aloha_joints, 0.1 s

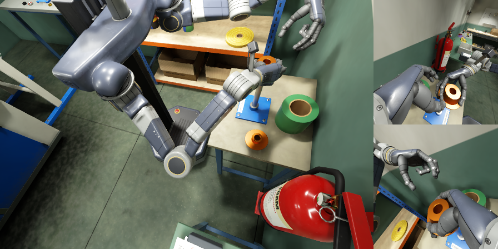R joints 25 68 -62 94 76 -55 68, 504 94 297, -26 83 -49, 96 24 -11, 59, tips 16 16 124, 22 84 127, 2 96 125, -13 90 121, -28 89 109. L joints 25 87 -35 45 101 -104 -1, 564 131 372, -50 -50 -70, -71 70 0, 60, tips 15 -9 124, 24 -84 125, 6 -84 125, -10 -41 66, -21 -39 60. Torso joints 471. Base. Camera 497 -450 835, -30 36 -88, 92 35 -17
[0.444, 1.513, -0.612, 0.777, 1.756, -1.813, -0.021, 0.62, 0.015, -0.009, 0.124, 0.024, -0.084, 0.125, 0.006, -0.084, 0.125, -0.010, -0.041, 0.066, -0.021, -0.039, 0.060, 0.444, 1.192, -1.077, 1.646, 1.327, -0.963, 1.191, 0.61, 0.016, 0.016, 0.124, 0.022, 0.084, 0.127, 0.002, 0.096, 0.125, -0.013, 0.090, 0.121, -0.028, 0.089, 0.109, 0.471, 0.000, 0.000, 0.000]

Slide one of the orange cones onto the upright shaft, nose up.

[0.444, 1.513, -0.612, 0.778, 1.756, -1.813, -0.020, 0.63, 0.015, -0.010, 0.124, 0.024, -0.084, 0.125, 0.006, -0.084, 0.125, -0.010, -0.041, 0.066, -0.021, -0.039, 0.060, 0.454, 1.177, -1.082, 1.646, 1.326, -0.960, 1.174, 0.46, 0.017, 0.046, 0.117, 0.020, 0.078, 0.127, 0.004, 0.083, 0.125, -0.012, 0.085, 0.122, -0.028, 0.089, 0.110, 0.471, 0.000, 0.000, -0.001]
